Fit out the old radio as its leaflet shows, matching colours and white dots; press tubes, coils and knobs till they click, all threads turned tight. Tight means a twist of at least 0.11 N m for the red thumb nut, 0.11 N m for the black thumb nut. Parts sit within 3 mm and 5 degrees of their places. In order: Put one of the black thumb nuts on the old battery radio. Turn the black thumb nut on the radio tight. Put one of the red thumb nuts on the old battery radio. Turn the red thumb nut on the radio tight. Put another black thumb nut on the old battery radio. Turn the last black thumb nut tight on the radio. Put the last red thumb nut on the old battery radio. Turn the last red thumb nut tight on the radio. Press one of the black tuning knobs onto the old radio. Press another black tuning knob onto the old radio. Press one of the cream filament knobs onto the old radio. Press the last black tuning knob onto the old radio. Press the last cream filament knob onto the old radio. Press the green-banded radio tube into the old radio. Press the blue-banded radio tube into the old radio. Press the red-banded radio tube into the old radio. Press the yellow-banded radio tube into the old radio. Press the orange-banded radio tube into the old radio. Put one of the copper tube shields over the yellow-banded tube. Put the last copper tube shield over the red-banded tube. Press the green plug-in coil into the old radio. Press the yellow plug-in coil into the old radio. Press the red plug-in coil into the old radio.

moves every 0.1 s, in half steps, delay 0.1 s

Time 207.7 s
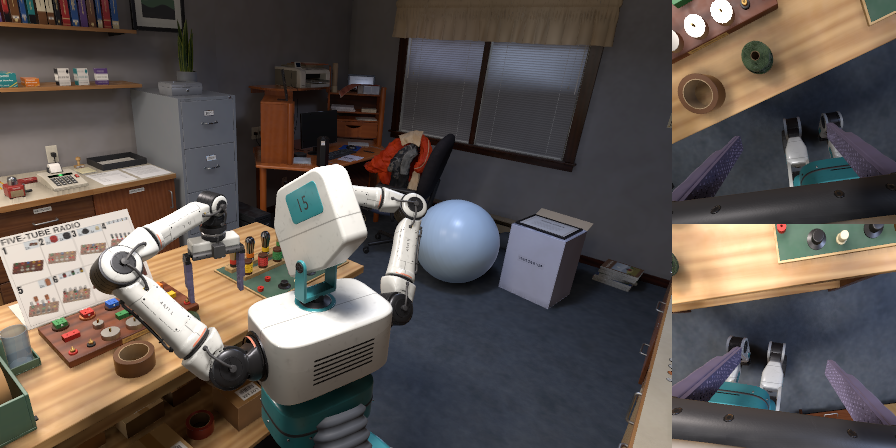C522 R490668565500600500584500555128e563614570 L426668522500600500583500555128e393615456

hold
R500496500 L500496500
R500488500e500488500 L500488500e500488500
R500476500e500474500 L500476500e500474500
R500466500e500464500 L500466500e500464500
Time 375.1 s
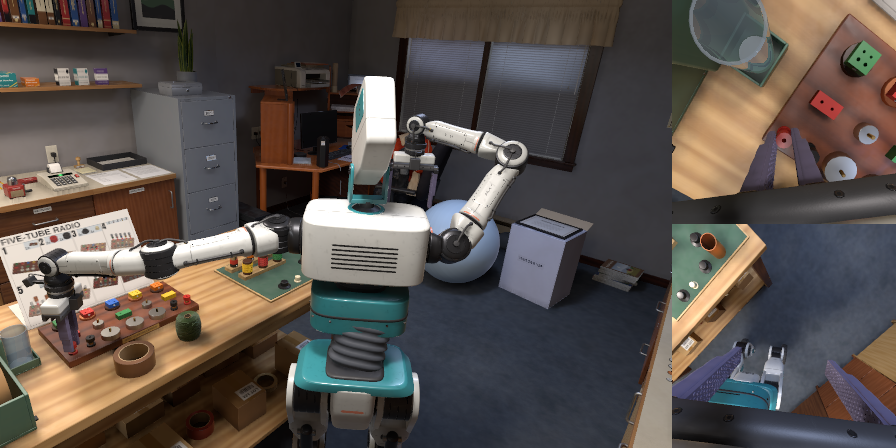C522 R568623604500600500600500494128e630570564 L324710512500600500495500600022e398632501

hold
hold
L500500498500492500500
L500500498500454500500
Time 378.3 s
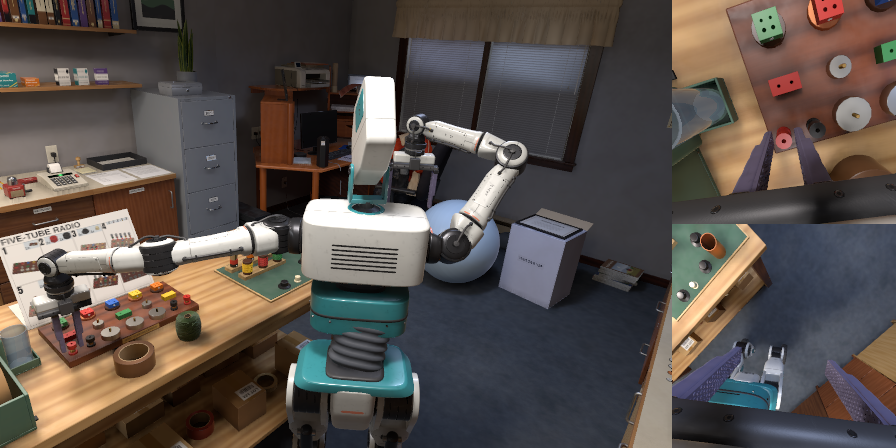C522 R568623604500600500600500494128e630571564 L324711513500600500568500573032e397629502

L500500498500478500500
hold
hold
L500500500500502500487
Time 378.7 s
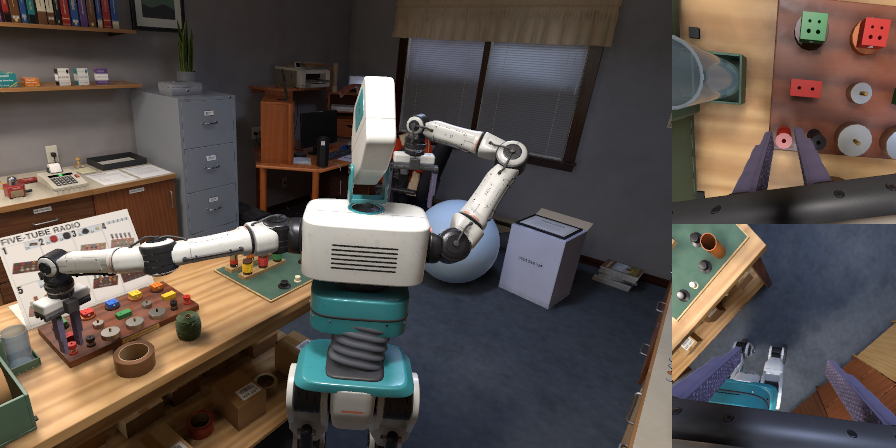C522 R568623604500600500600500494128e630570564 L324711512500600500544500590032e397629502

hold
hold
hold
hold
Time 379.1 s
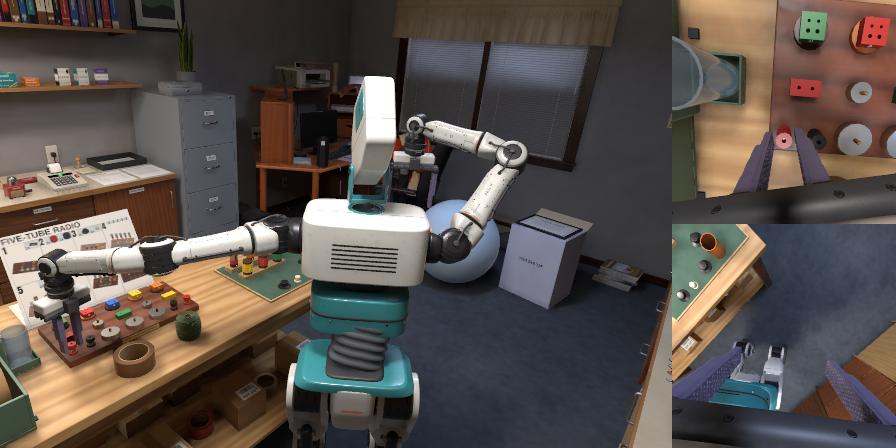C522 R568623604500600500600500494128e630570564 L324711512500600500545500589022e397630502

hold
L500500500500508500496
L500500500500546500500
L500500500500586500500
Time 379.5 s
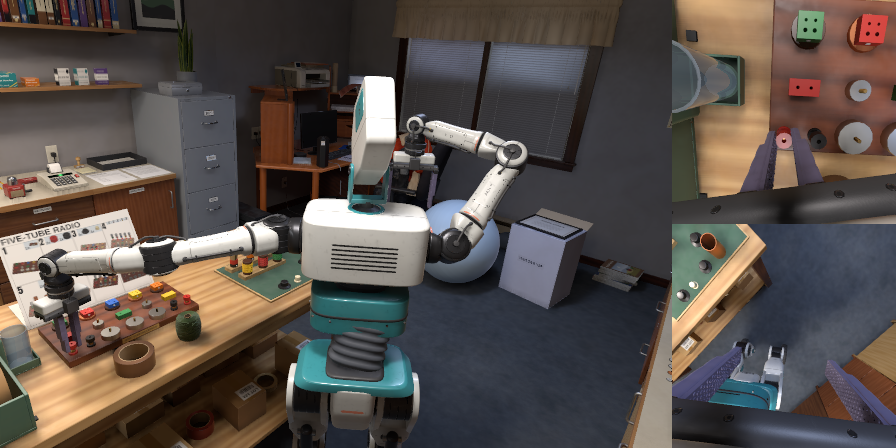C522 R568623604500600500600500494128e630570564 L324711512500600500552500586022e397630502

L500500500500604500500
L500500500500606500500e504504498
L500500500500606500500
L500500500500608500500
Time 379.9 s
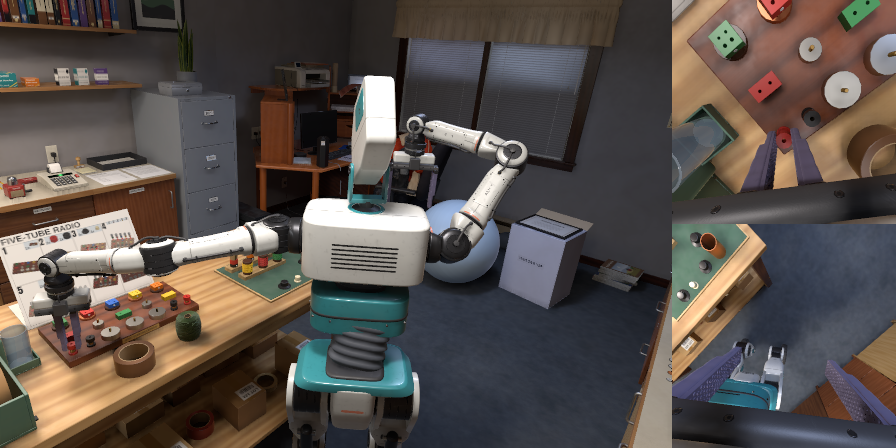C522 R568623604500600500600500494128e630570564 L324711512500600500597500525022e397630502

L500500500500608500500
L500500500500608500500e502508498
L500500500500608500500
L500500500500608500500
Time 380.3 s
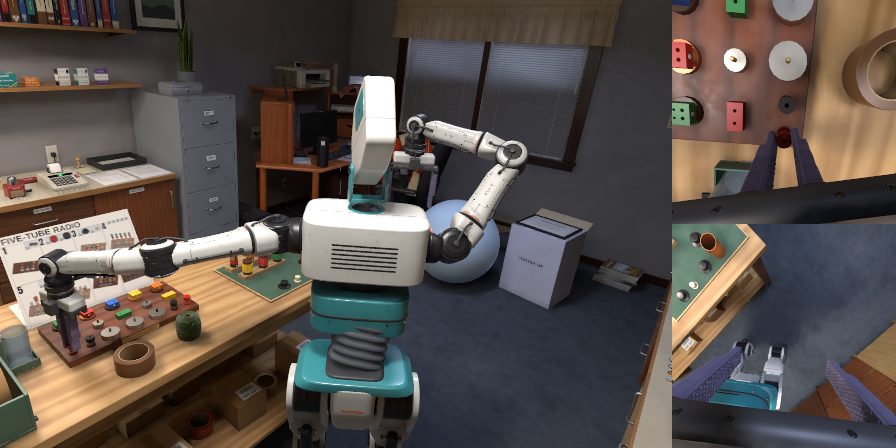C522 R568623604500600500600500494128e630570564 L324711512500600500584500446022e397631501

L500500500500608500500
L500498500500608500500
L500498500500608500500
L500498500500608500500e500508500
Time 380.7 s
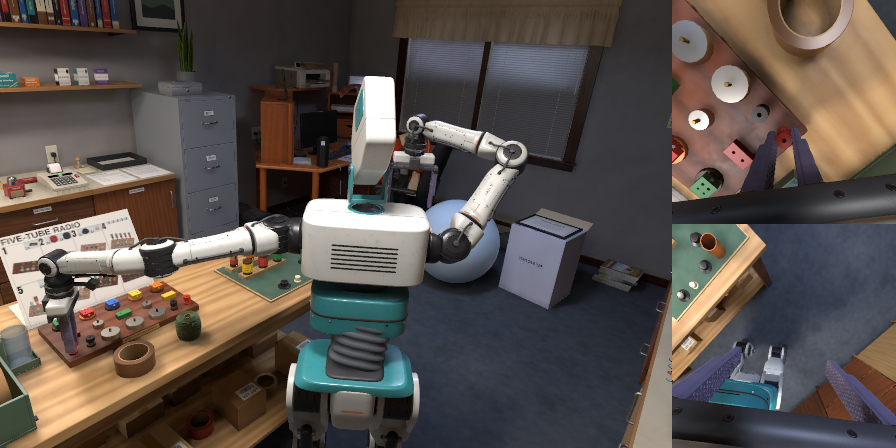C522 R568623604500600500600500494128e630570564 L324711512500600500517500401022e398630501

L500498500500606500500
L500498502500606500500
L500498502500608500500
L500498502500608500500
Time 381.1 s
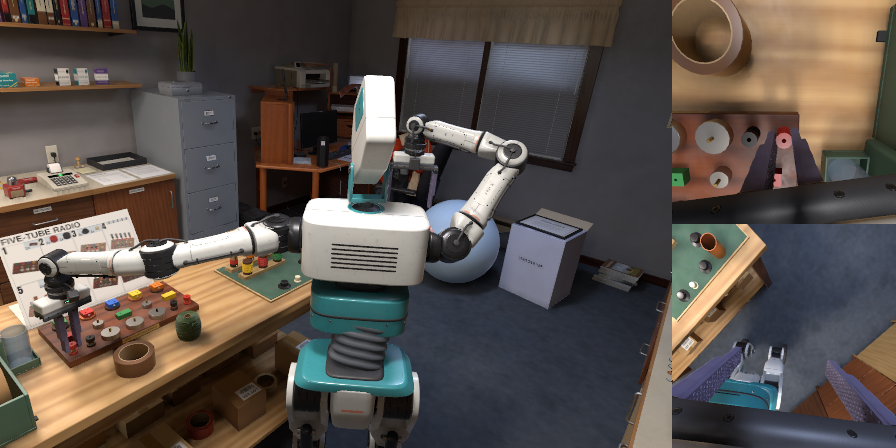C522 R568623604500600500600500494128e630570564 L324711512500600500440500420022e398631501

L500498502500608500500e500506500
L500498502500608500500
L500498502500608500500
L500498502500608500500
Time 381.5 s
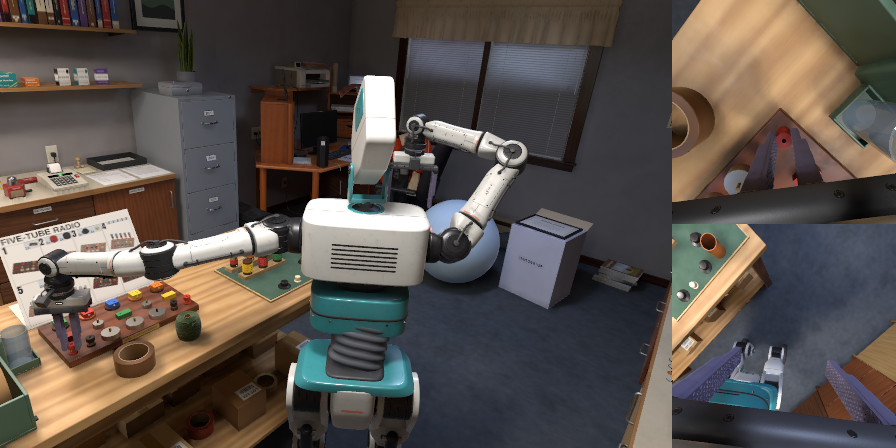C522 R568623604500600500600500494128e630570564 L324711512500600500401500490022e398632501

L500498502500608500500
L500498502500608500500e500506500
L500498502500608500500
L500498502500608500500
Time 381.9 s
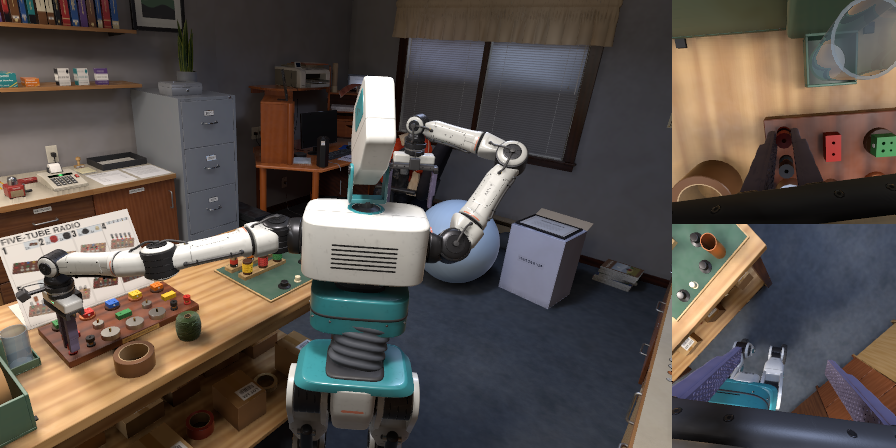C522 R568623604500600500600500494128e630570564 L324711512500600500425500566022e398632501

L500498502500608500500
L500498502500600500500
L500498502500562500500
hold
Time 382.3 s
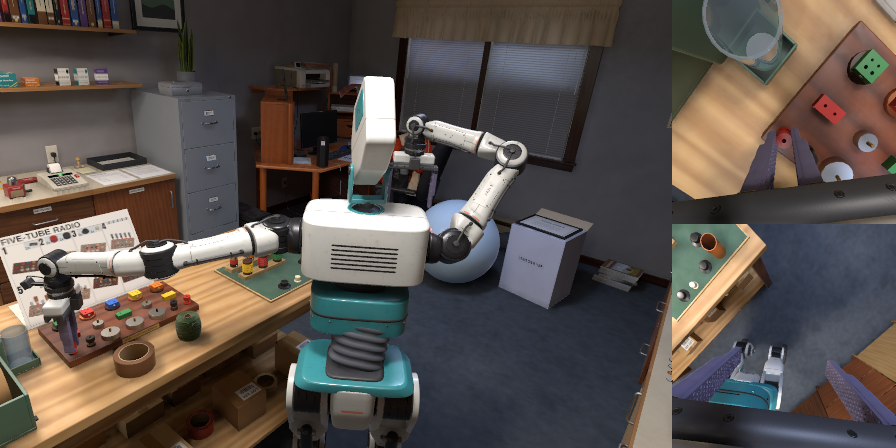C522 R568623604500600500600500494128e630571564 L324711512500600500491500600022e398632501

hold
L500498502500500500500
hold
L500498502500500500510
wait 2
L500498500500498500500
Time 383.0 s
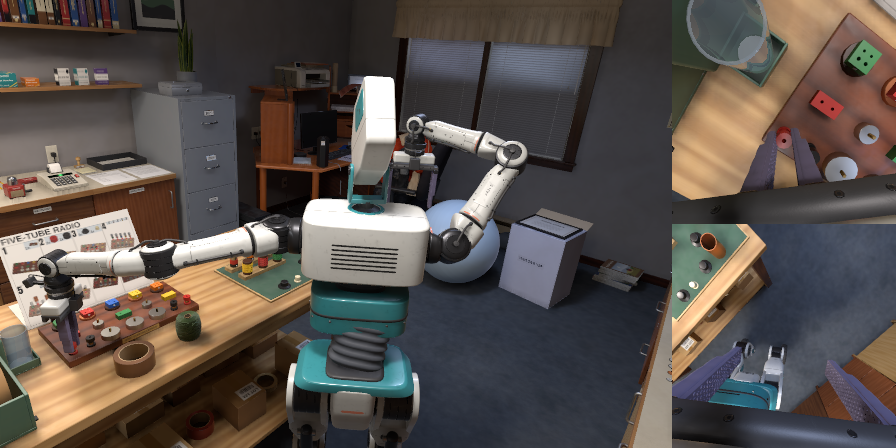C522 R568623604500600500600500494128e630571564 L324711512500600500495500600022e398632501

hold
hold
L502500498500492500500
L502500500500454500500e500506498
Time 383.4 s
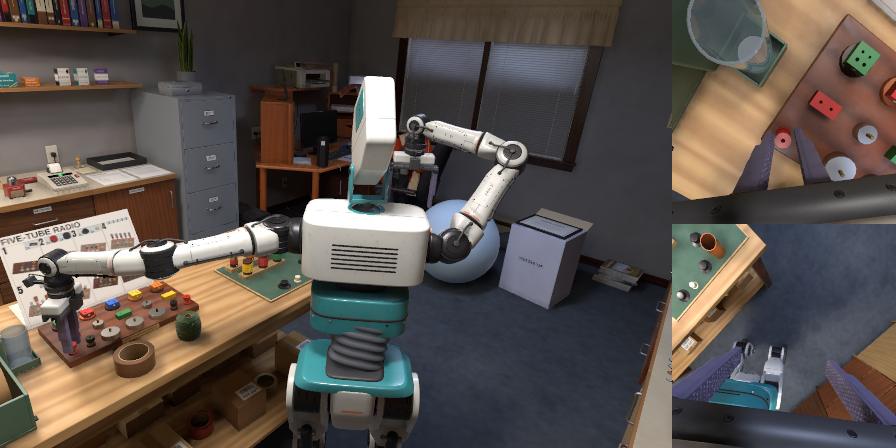C522 R568623604500600500600500494128e630571564 L324711513500600500495500600032e398632501

L500500500500414500500
L500500500500396500500
L500500500500392500500
L500500498500392500500
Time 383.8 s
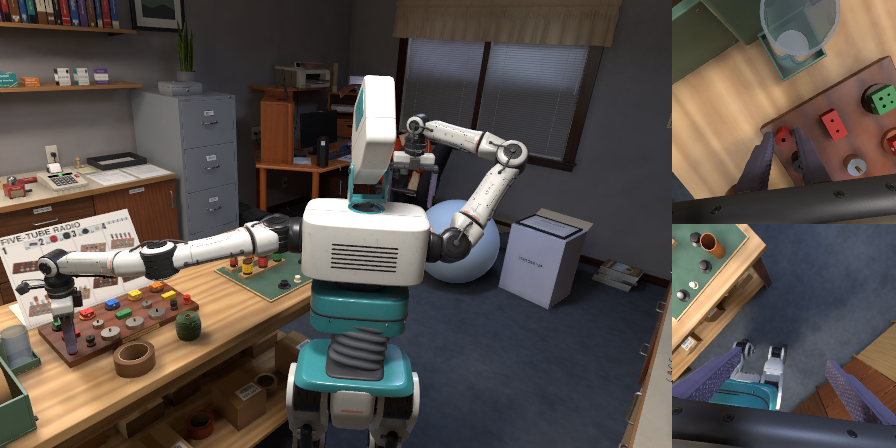C522 R568623604500600500600500494128e630570564 L324711513500600500444500583032e398632501

L500500500500392500500e500504500
L500500500500392500500
L500500500500392500500
L500500500500392500500
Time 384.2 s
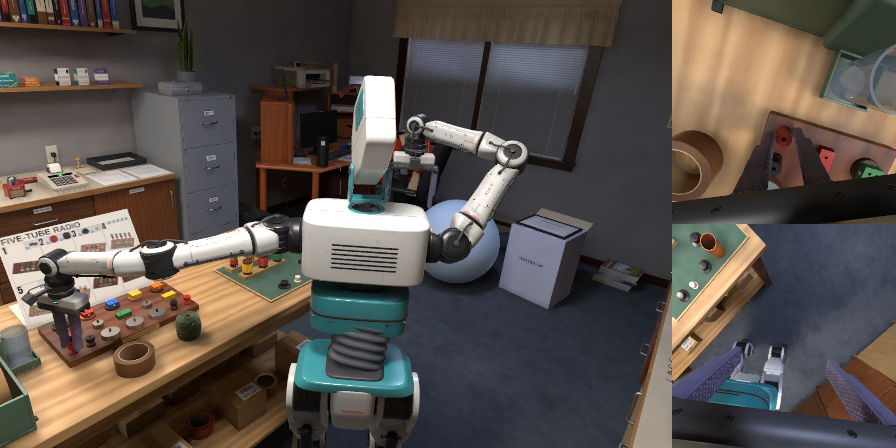C522 R568623604500600500600500494128e630570564 L324711513500600500401500514032e398632501

L500500502502394500500
L500500500500394500500e500506500
L500500498500392500500
L500500500500392500500
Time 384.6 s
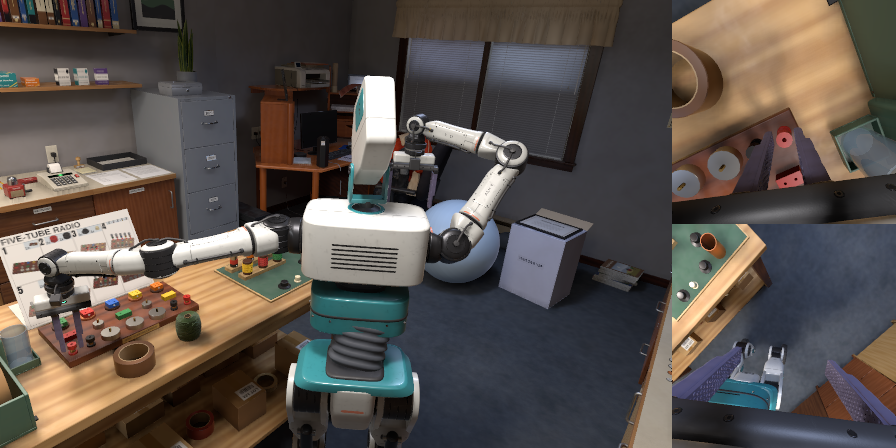C522 R568623604500600500600500494128e630571564 L324711513500600500422500438032e398632501

L500500500500392500500
L500500500500392500500
L500500500500392500500
L500500500500394500500e498502500
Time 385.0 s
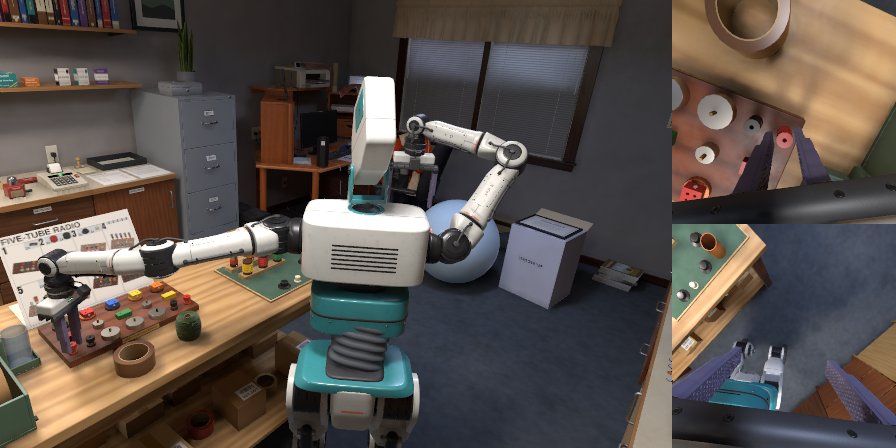C522 R568623604500600500600500494128e630571564 L324711512500600500493500400032e397631501

L500500500500394500500
L500500498498392500500
L500500498498392500500e500500500
L500500502500392500500
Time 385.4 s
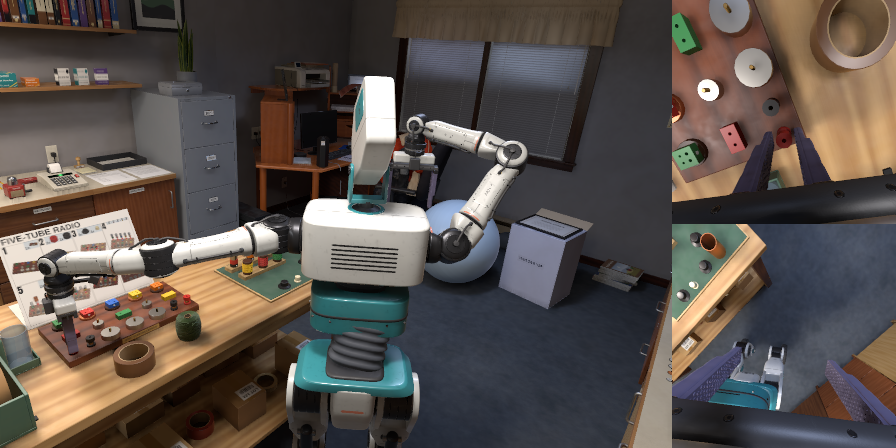C522 R568623604500600500600500494128e630570564 L324711512500600500568500427032e397630501

L500500500500392500500
L500500500500394500500
L500500500500394500500e500504500
L500500500500392500500
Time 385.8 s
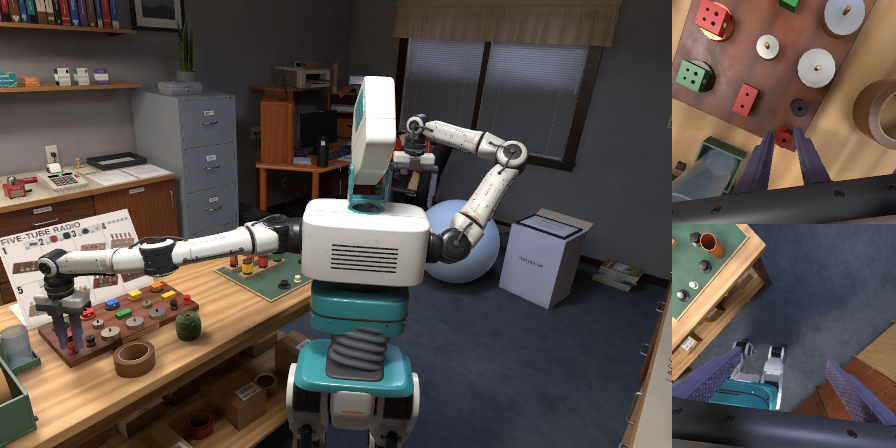C522 R568623604500600500600500494128e630570564 L324711512500600500600500500032e397630501

L500500500500392500500
L500500500500392500500
L500500500500400500500
L500500500500438500500
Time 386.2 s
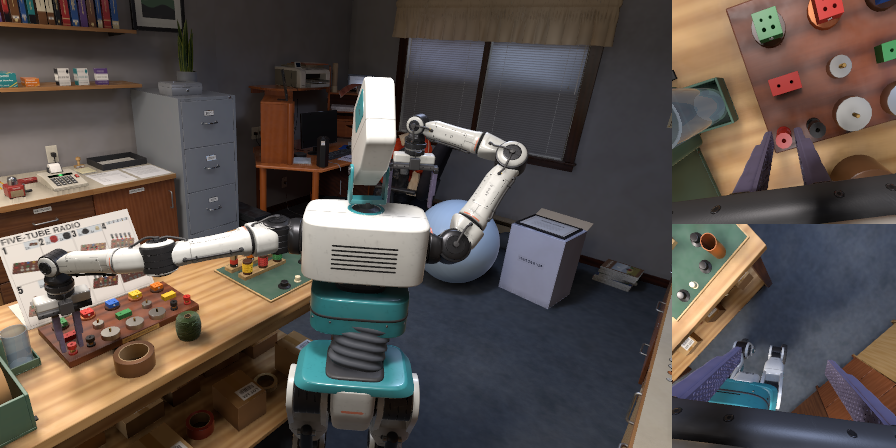C522 R568623604500600500600500494128e630571564 L324711512500600500568500574032e397630501

hold
hold
hold
L500500500500500500488
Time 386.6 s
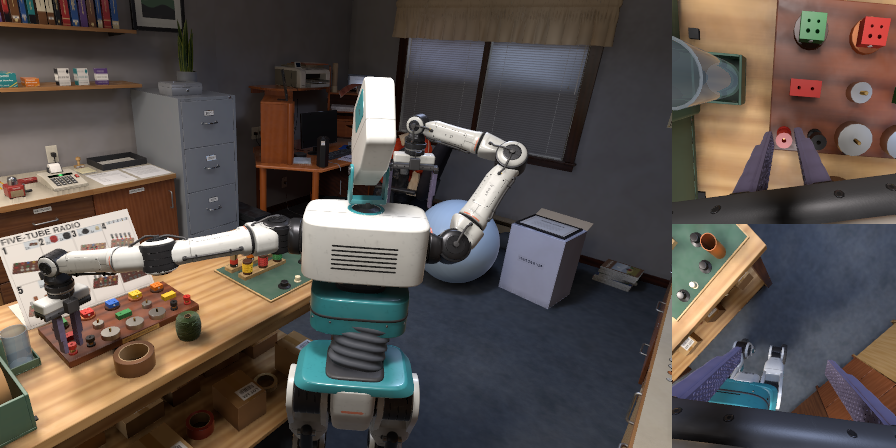C522 R568623604500600500600500494128e630571564 L324711512500600500545500589032e397629502

hold
hold
hold
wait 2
L500500500500524500495
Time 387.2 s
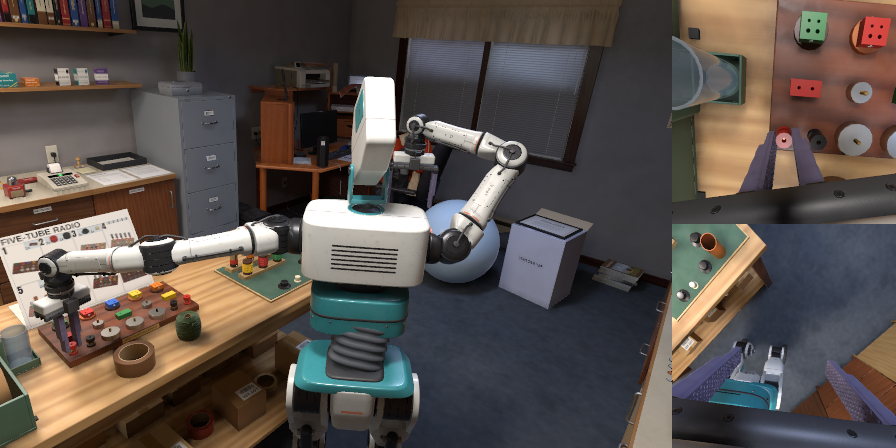C522 R568623604500600500600500494128e630571564 L324711512500600500545500589023e397629502

L500500500500568500500
L500500500500598500500e502508498
L500500500500606500500
L500500500500608500500
